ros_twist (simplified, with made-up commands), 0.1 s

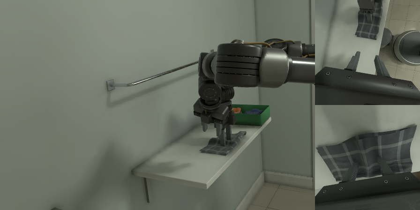R 597 24 833, 0 0 -100, 0 -100 0, 56. L 552 237 956, 24 -42 -88, -97 0 -26, 43. Base. Camera 41 1253 1339, 57 -79 -23, -82 -56 -12

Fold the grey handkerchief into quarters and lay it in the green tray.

right_twist: {linear: {x: 0.002, y: 0.003, z: 0.000}, angular: {x: 0.00, y: 0.00, z: 0.00}}
right_gripper: {position: 0.055}
left_twist: {linear: {x: 0.000, y: 0.000, z: 0.000}, angular: {x: 0.00, y: 0.00, z: 0.00}}
left_gripper: {position: 0.043}
cmd_vel: {linear: {x: 0.000, y: 0.000}, angular: {z: 0.00}}
